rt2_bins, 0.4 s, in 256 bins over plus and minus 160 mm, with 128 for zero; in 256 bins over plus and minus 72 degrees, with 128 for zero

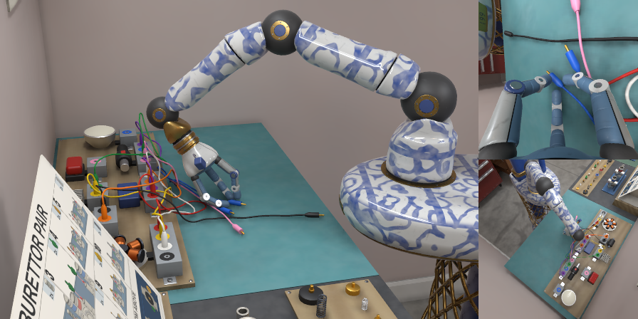R 478 -31 836, -62 17 -77, 74 -22 -64, 22, tips 0 -20 147, 17 7 145, -17 6 145. Base. Camera 407 1186 1476, 4 -91 -41, -100 -4 1

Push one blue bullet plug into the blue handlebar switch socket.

0 128 128 127 128 128 128 208 128 128 128 129 129 128 127 128 129 128 128 128
